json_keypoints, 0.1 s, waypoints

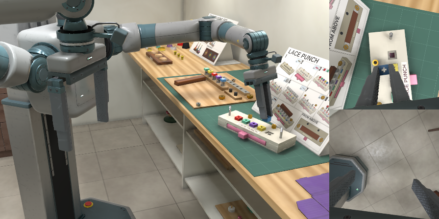R 400 -451 1072, 0 0 -100, 0 -100 0, 128. L 721 187 893, 26 -15 -95, -50 -87 0, 21. Base. Camera 774 -987 1382, -32 86 -39, 94 35 0
{"right": {"points": [400.4, -450.8, 1191.8, 400.1, -376.7, 1071.8, 400.2, -524.7, 1071.7]}, "left": {"points": [689.8, 205.5, 1007.0, 710.8, 169.3, 892.7, 731.2, 204.7, 892.6]}, "base": [0.0, 0.0, 0.000]}

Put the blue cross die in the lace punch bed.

{"right": {"points": [400.2, -451.3, 1191.6, 400.1, -377.2, 1071.7, 400.1, -525.2, 1071.5]}, "left": {"points": [707.2, 167.0, 989.7, 733.6, 138.6, 875.7, 744.3, 155.5, 875.7]}, "base": [-0.3, -0.7, 0.000]}
